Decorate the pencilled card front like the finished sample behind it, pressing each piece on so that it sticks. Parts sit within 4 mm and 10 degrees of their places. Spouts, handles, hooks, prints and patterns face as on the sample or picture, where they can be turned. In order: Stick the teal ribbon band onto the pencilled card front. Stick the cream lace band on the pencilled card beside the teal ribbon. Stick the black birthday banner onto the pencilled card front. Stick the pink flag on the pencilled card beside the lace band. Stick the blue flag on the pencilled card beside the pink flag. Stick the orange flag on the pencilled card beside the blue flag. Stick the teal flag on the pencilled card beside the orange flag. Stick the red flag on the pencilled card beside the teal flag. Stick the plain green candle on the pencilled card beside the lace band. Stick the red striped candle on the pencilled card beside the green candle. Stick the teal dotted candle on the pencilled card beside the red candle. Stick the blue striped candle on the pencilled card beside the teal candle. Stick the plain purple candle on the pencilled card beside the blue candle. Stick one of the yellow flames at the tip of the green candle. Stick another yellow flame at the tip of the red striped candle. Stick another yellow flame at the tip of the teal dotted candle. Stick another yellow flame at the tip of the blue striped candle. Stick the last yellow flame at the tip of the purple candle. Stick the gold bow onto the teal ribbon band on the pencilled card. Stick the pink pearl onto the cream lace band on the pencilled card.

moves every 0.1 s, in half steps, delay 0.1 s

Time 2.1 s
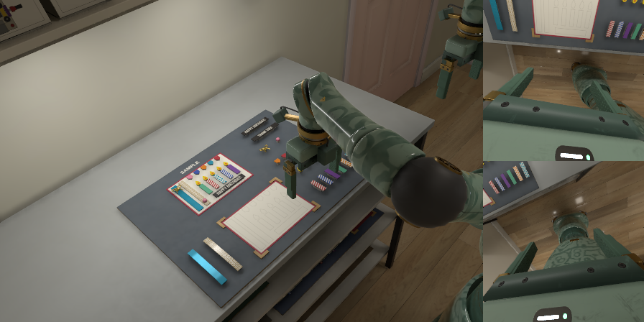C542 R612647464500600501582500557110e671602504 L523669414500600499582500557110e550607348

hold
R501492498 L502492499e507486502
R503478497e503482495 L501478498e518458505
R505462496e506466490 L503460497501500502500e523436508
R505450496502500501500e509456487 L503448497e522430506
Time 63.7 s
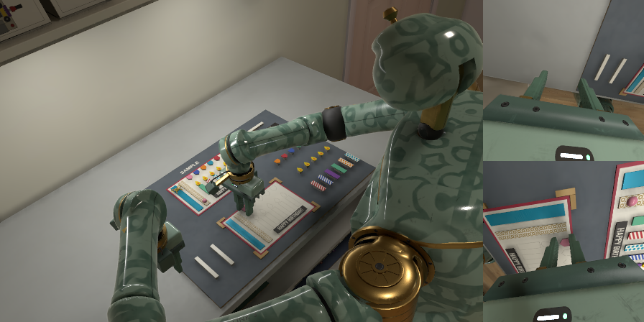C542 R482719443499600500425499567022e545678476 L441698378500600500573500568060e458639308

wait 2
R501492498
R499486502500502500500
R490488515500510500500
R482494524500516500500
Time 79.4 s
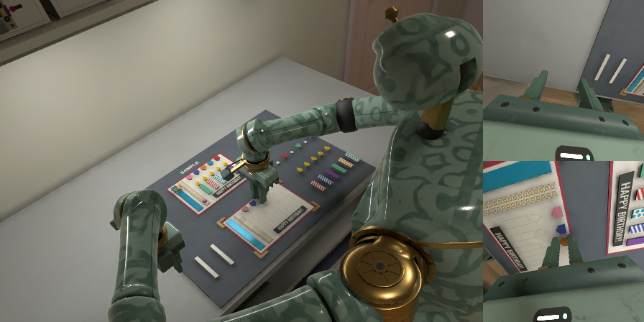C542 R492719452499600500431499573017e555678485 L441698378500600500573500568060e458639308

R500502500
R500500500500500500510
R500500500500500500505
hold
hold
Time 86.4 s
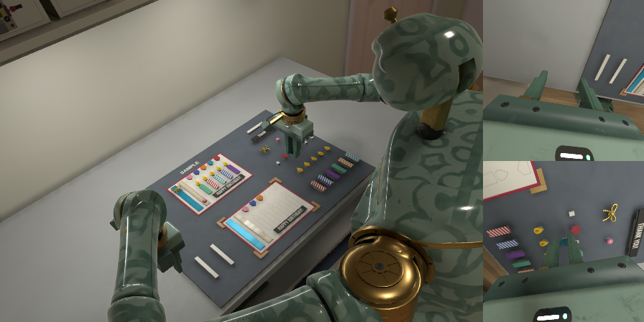C542 R517712487499600500431499573017e588671503 L441698378500600499573500568060e458639308

R444506417e426520471
R446506418e426514467
R452504424e432510468
R458502432e441508469
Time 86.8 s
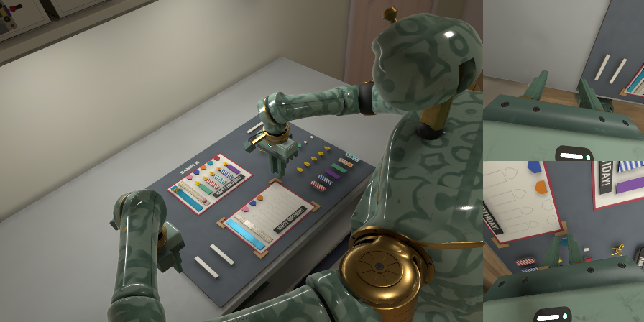C542 R505714469500600500431500573017e572675497 L441698378500600500573500568060e458639308

R465504447e453508473
R472506458e464508475
R482510472
R490510482
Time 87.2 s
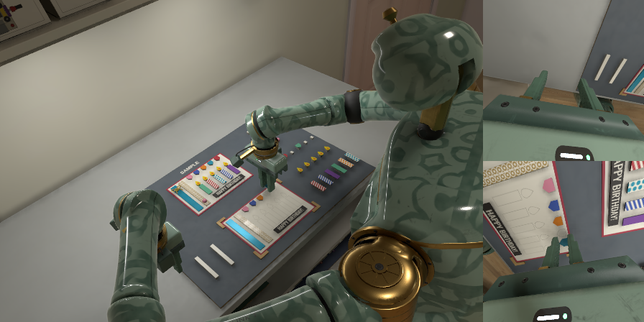C542 R497715458499600500431500573017e560677490 L441698378500600500573500568060e458639308

R497508491
R499504497
hold
hold
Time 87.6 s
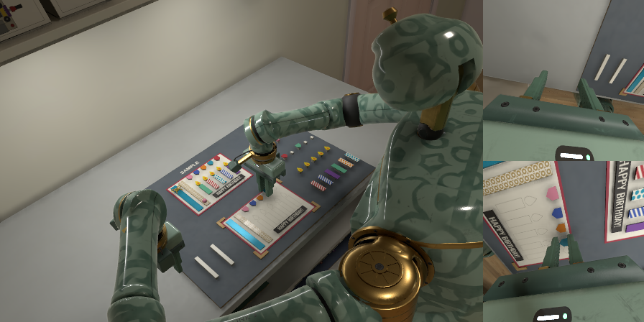C542 R496717457499600500431500573017e560678489 L441698378500600500573500568060e458639308

hold
R502506501
R502512501
R502512501
R500508500502502501500
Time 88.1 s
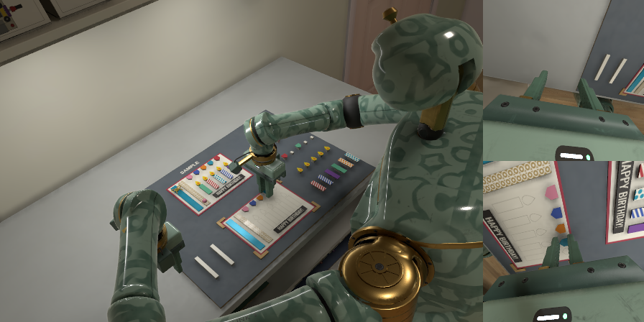C542 R497718457499600500431500573017e560679489 L441698378500600500573500568060e458639308

R501504498
R501504498500500500500
hold
hold
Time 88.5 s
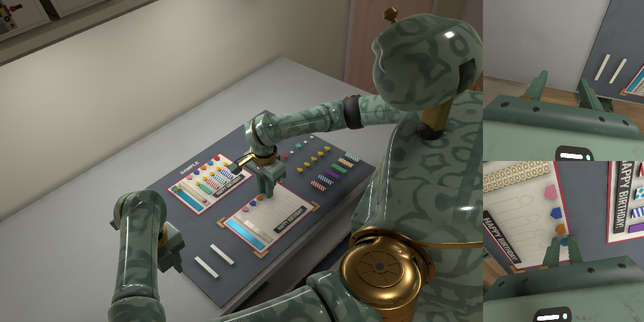C542 R497719457499600500432499573017e560679489 L441698378500600500573500568060e458639308

R500502500
R500500500500500500510
R500500500500500500505
hold
hold
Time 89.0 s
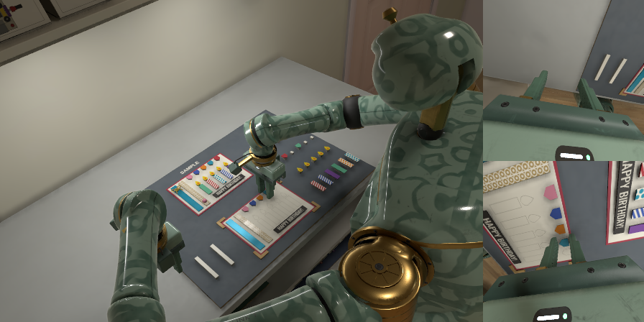C542 R496719457499600500432499573022e560679489 L441698378500600500573500568060e458639308

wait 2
R500490500
R499484502
R491488511
R483496520
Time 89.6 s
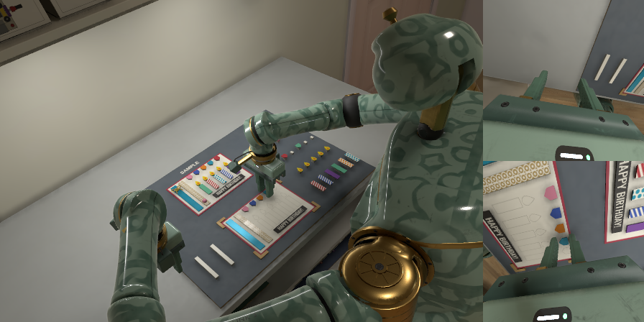C542 R496717458499600500432499573022e559677489 L441698378500600500573500568060e458639308

R485502516
R496506507
R500508500
R501508498
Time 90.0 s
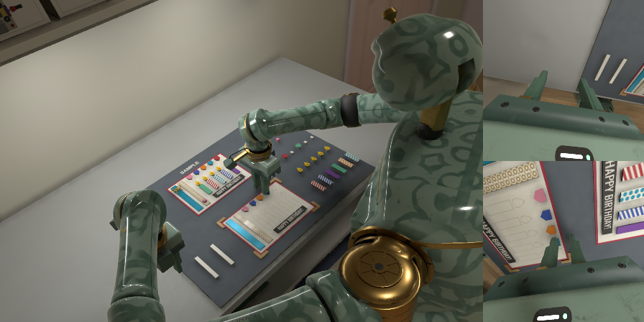C542 R494718460499600500432499573022e559678489 L441698378500600500573500568060e458639308

R501508498
hold
hold
R501498498
R502486501e499496502
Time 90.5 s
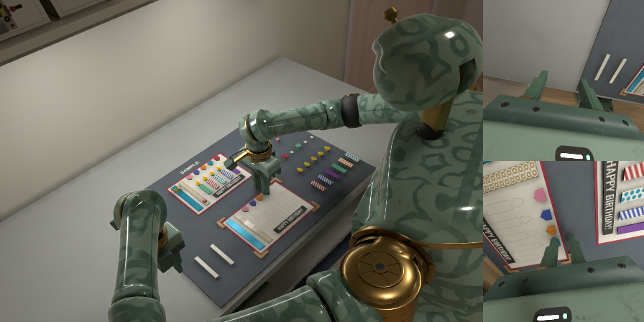C542 R494718460499600500432499573022e559678489 L441698378500600500573500568060e458639308

R504472505
R509466513502500501506
R520476532
R531488556
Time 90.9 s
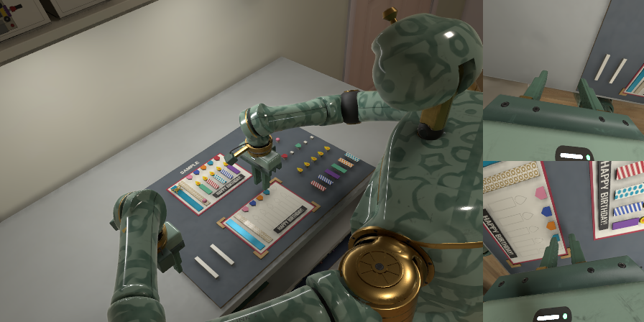C542 R494713462499600501432499573023e559675491 L441698378500600500573500568060e458639308

R544498576e560500532
R550502582e569502530
R549504579e565500525
R543502570e556498520
